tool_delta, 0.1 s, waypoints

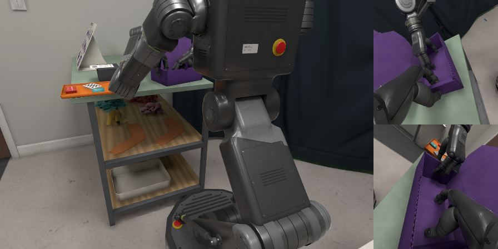R -11 311 1242, -1 100 0, -97 -1 -26, 77, tips 15 1 125, 24 92 125, 6 93 125, -10 40 66, -21 39 59. L -128 279 1139, 0 100 1, -65 1 -76, 13, tips 15 -34 123, 23 -60 123, 7 -64 124, -10 -43 56, -22 -42 51. Base. Camera 1148, 1 44 90, 100 -2 0

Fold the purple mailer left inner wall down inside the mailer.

R501497514502501500485t498508500i500501501m500497502r500500500l500500500 L499502504506500499487t505473489i498512496m499516493r500500500l501501502 B500500500
